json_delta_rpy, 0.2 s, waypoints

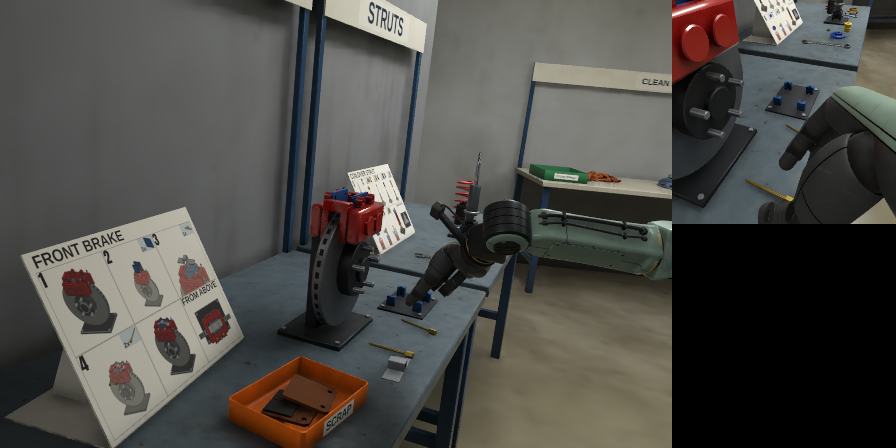R 520 209 885, 51 25 -82, 44 -90 0, 23, tips 19 27 149, 20 85 150, 8 52 89, -13 48 79. Base. Camera -88 1060 1241, 69 -69 -22, -69 -71 9

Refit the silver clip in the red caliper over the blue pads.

{"arm": {"position": {"x": 0.0, "y": 0.1, "z": -40.1}, "rotation": {"roll": 0.1, "pitch": 0.0, "yaw": 0.0}, "grip": 0.19, "thumb": {"thumb_x": 0.1, "thumb_y": 0.0, "thumb_z": 0.0}, "index": {"index_x": -0.3, "index_y": 0.1, "index_z": -0.1}, "middle": {"middle_x": -0.1, "middle_y": 0.2, "middle_z": -0.5}, "ring": {"ring_x": 0.0, "ring_y": 0.0, "ring_z": -0.5}}, "base": {"forward": -0.3, "left": 0.0, "turn_left": 0.0}}
